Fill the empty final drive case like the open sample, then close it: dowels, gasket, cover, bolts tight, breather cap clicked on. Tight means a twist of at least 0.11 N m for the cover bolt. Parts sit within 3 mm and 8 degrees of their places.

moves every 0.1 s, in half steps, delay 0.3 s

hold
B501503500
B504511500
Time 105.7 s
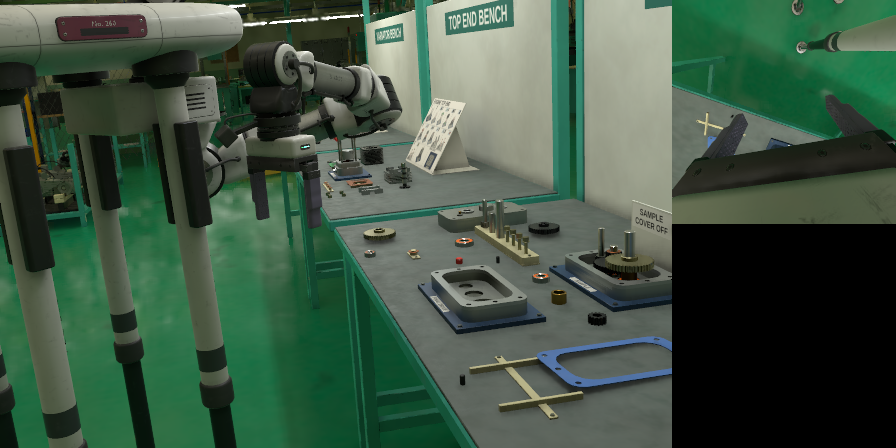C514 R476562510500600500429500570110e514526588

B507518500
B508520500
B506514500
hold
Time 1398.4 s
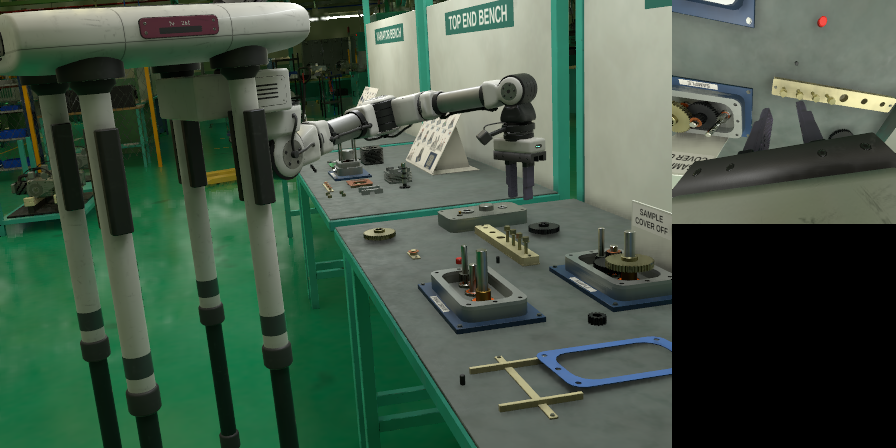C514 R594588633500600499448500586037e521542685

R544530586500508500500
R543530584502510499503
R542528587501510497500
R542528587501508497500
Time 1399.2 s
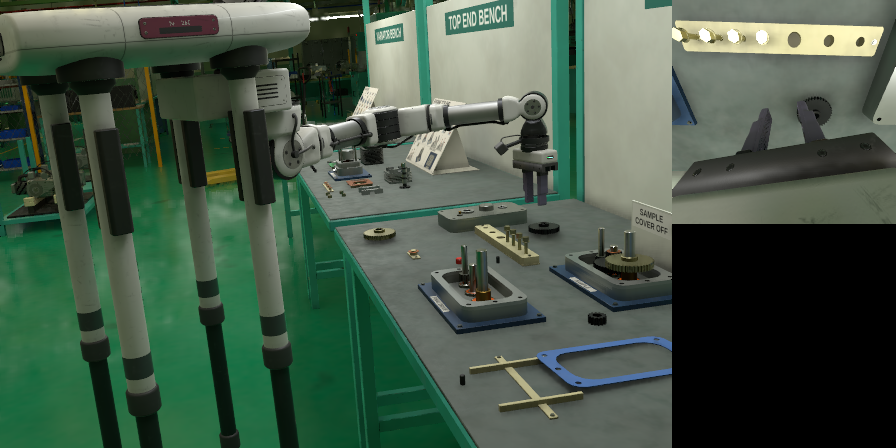C514 R612601671500600500461500592041e524548682

R514540527
R505528509
R503508501
hold
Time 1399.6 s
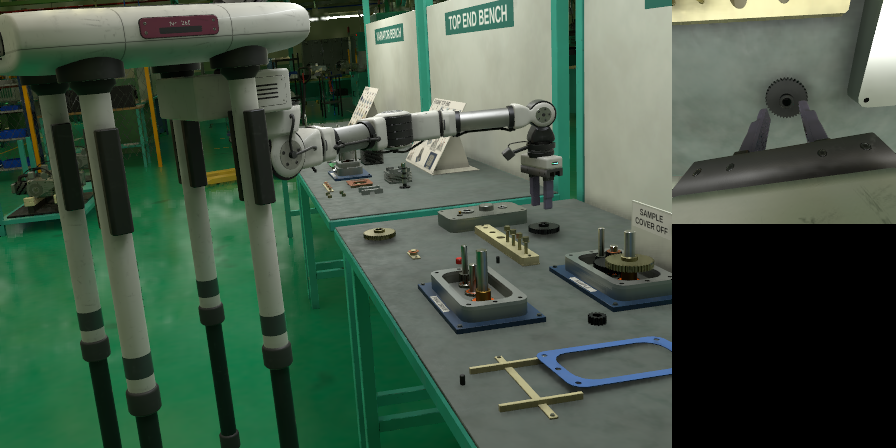C514 R619608685499600500466500594041e529551677

R501498497500502500500
hold
R500500500
hold
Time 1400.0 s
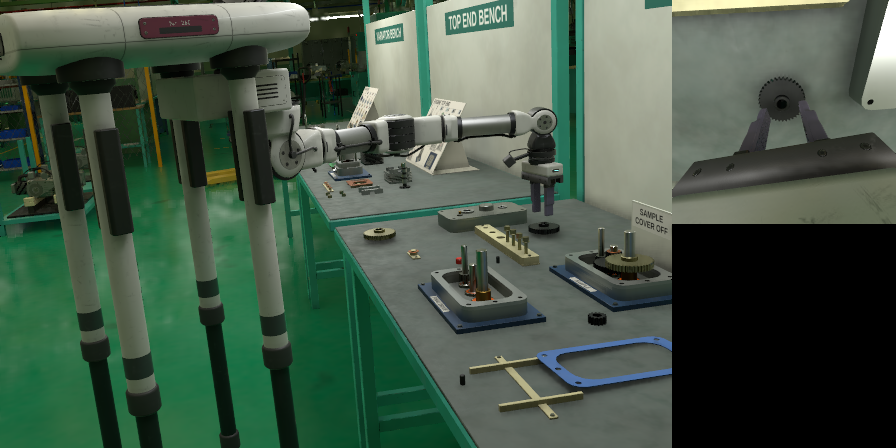C514 R619611685500600500466500594041e529552676

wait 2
R501516497
R503532497
R504538499
R502532499
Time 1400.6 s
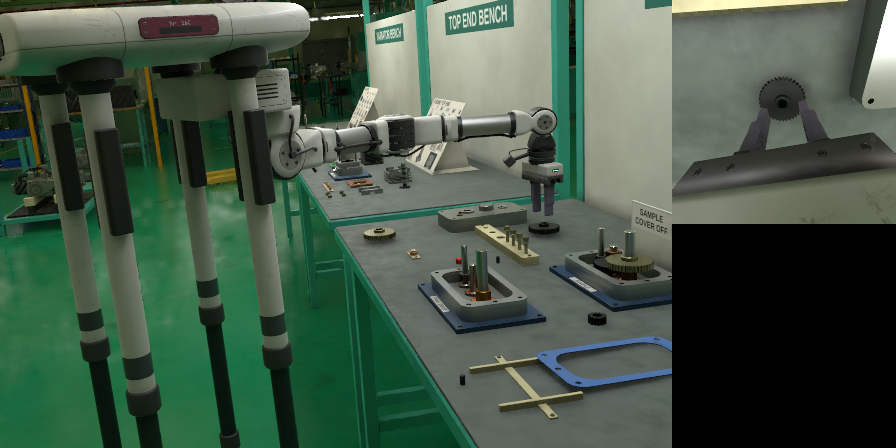C514 R619611685500600500466500594041e529552676

R500518500
hold
hold
R500500500499500498460
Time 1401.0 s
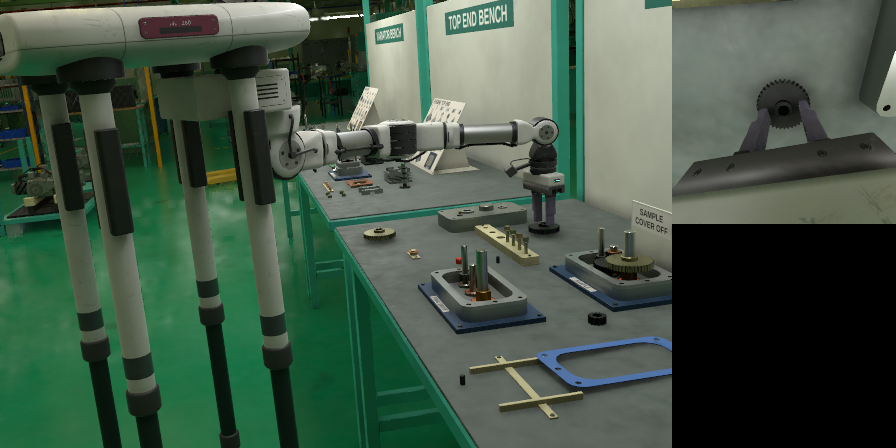C514 R620618685500600500466500594041e530555675

hold
hold
hold
hold
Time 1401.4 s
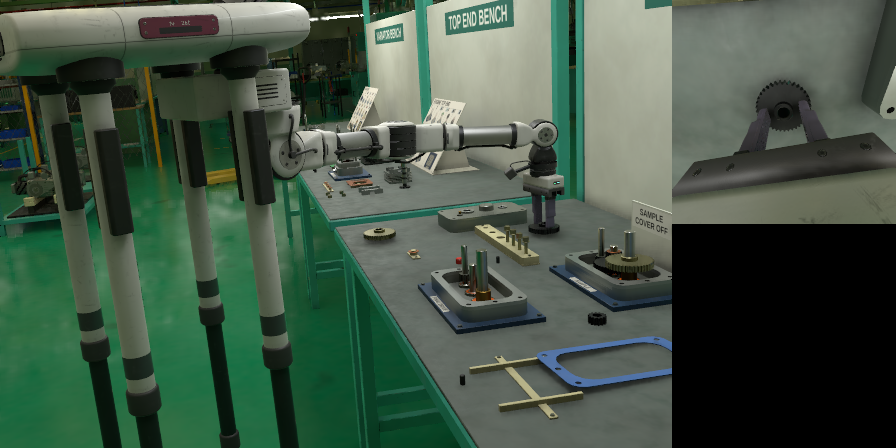C514 R620618685500600500466500594041e530555676

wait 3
R499474498
R495446493
R488424479
R477418464
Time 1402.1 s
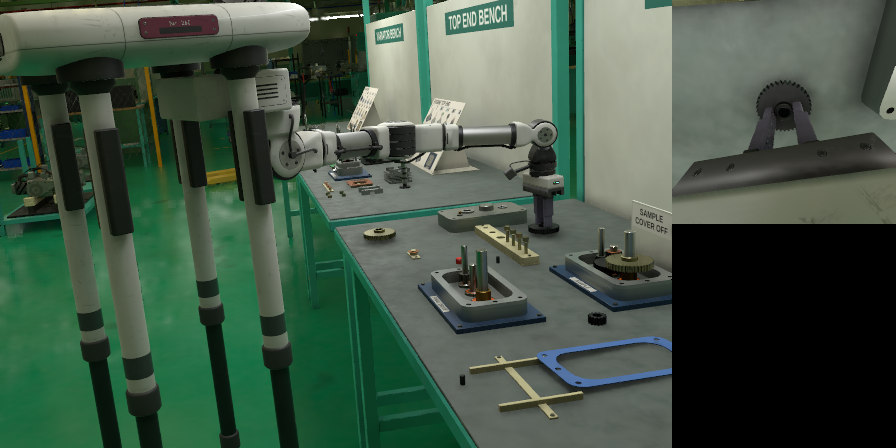C514 R620618685500600500466500594026e529555676

R466434445500502500500
R457456427501504502500e471490530
R451472416501504502500e471496526
R449478412498504501500
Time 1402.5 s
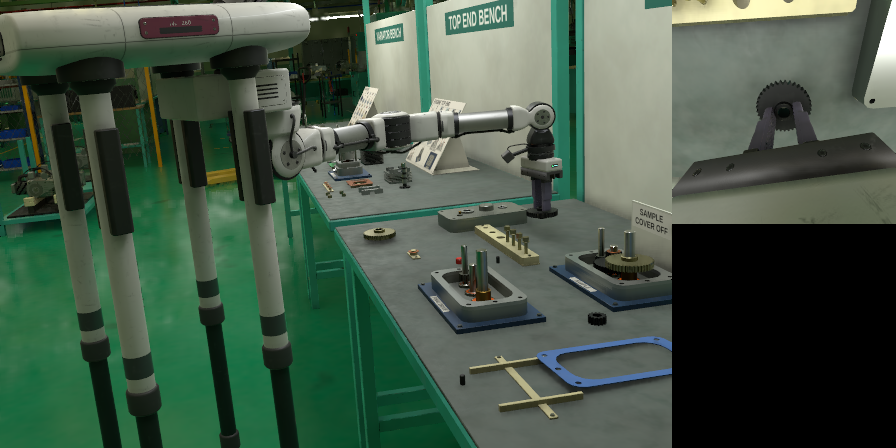C514 R617605681501600500466500594026e526549680

R447484411498504501500
R449480410498504501500
R448482409498504501500
R449482410498504501500
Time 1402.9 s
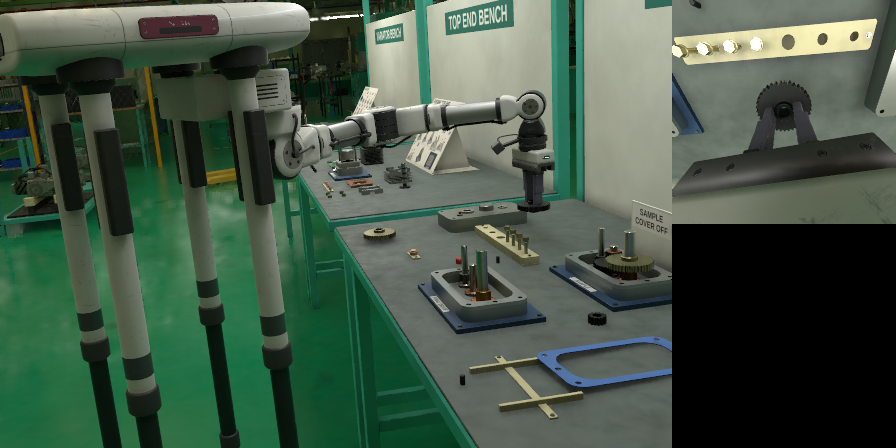C514 R606598661500600501470500595026e519546687

R449482412500504500500
R449482410500504500500
R449482410498504501500
R449482410498504501500
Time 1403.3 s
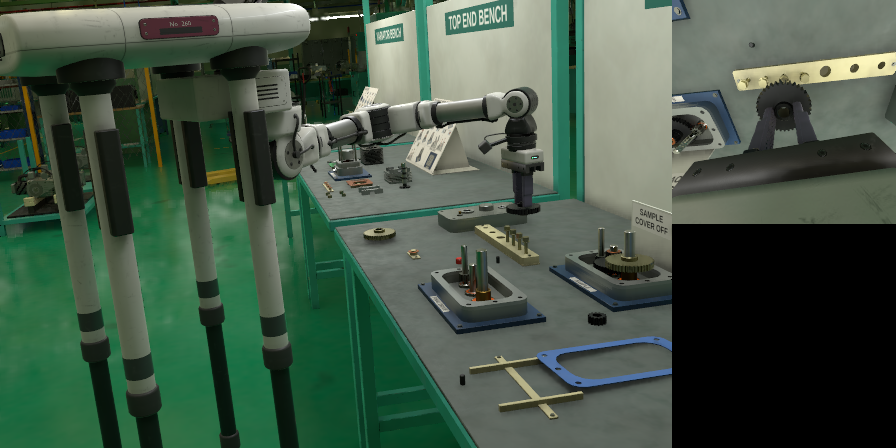C514 R595594642500600500472500596026e518544688

R447482411498504501500
R447482411500506500500
R449482412e527496475
R449482412501504502500e534496466
